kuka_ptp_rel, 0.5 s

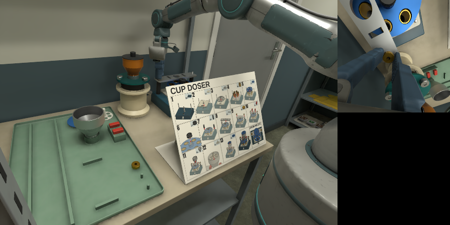R joints -6 64 46 5 74 -44, 757 97 162, -9 7 -99, -75 66 11, 26. Torso joints 255. Base. Camera -3 557 483, 70 -50 -50, -54 -84 8

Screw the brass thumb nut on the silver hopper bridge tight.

PTP_REL {A1 -0.34, A2 -0.06, A3 0.05, A4 -1.32, A5 1.01, A6 -13.90}
GRIP(40.9)
